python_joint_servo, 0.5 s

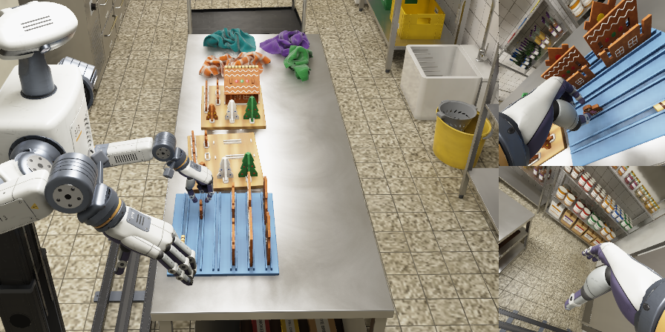R joints 52 117 -26 108 113 -74 5, 365 -507 1430, 0 0 -100, 100 0 0, 96, tips 15 -12 123, 21 106 124, 4 106 125, -13 107 122, -28 104 102. L joints -23 13 8 122 14 -64 1, 384 294 930, 0 0 -100, -100 -1 0, 11, tips 15 -29 124, 15 -65 125, 7 -43 74, -10 -40 66, -22 -39 59. Torso joints 898. Base. Camera 511 -1254 2189, 1 81 -59, 100 -1 1
right.servo_j([0.909, 2.047, -0.459, 1.889, 1.971, -1.289, 0.089])
right.gripper.move(0.096)
right.move_thumb(0.015, -0.012, 0.123)
right.move_index(0.021, 0.106, 0.124)
right.move_middle(0.004, 0.106, 0.125)
right.move_ring(-0.013, 0.107, 0.122)
right.move_little(-0.028, 0.104, 0.102)
left.servo_j([-0.393, 0.220, 0.139, 2.135, 0.247, -1.112, 0.017])
left.gripper.move(0.011)
left.move_thumb(0.015, -0.029, 0.124)
left.move_index(0.015, -0.065, 0.125)
left.move_middle(0.007, -0.043, 0.074)
left.move_ring(-0.010, -0.040, 0.066)
left.move_little(-0.022, -0.039, 0.059)
torso.move(0.898)
base.move(0.000, 0.000, 0.000)

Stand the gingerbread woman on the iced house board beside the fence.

right.servo_j([0.910, 2.047, -0.462, 1.891, 1.971, -1.287, 0.089])
left.servo_j([-0.395, 0.211, 0.131, 2.079, 0.244, -1.062, 0.004])
left.gripper.move(0.010)
left.move_thumb(0.015, -0.028, 0.124)
left.move_index(0.015, -0.066, 0.125)
